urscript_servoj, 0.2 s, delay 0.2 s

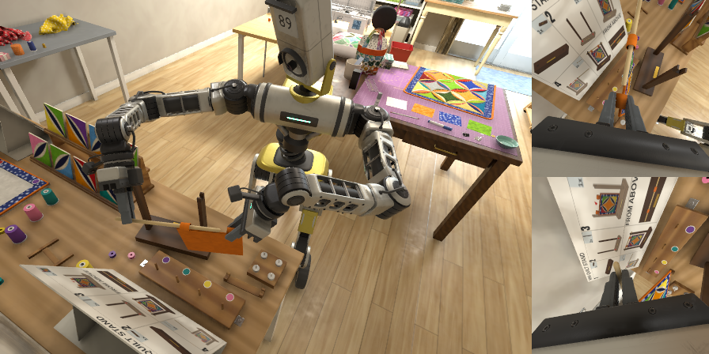R joints 66 69 -48 97 -90 67 98, 543 -327 1098, 58 37 -73, -74 -12 -66, 8. L joints 83 11 -64 78 -92 79 -17, 506 -82 1094, 9 -56 -82, -99 -17 0, 17. Torso joints 436. Base. Camera 888 47 1659, -72 -12 -69, -24 97 8
servoj([1.1514, 1.1997, -0.8358, 1.6916, -1.5769, 1.1755, 1.7186]) # right
rq_move(237) # right
servoj([1.4508, 0.1980, -1.1234, 1.3544, -1.6076, 1.3777, -0.2964]) # left
rq_move(216) # left
set_torso([0.436])
set_base([0.000, 0.000, 0.0000])

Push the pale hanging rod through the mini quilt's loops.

servoj([1.1554, 1.1831, -0.8439, 1.7422, -1.6140, 1.1739, 1.7880]) # right
rq_move(255) # right
rq_move(255) # left
